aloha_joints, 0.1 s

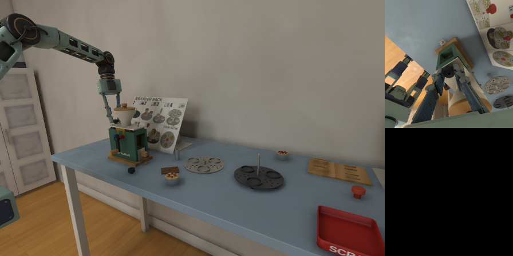R joints -25 40 -20 66 1 84 122, 581 72 192, -12 -22 -97, 90 -43 -1, 25. Torso joints 348. Base. Camera -81 -690 373, 86 45 -25, 46 -89 -2
[-0.428, 0.701, -0.358, 1.158, 0.021, 1.465, 2.138, 0.18, 0.348, 0.000, 0.000, 0.000]

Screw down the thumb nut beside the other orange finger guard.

[-0.398, 0.788, -0.427, 1.025, 0.155, 1.596, 2.523, 0.15, 0.349, 0.000, 0.000, 0.000]
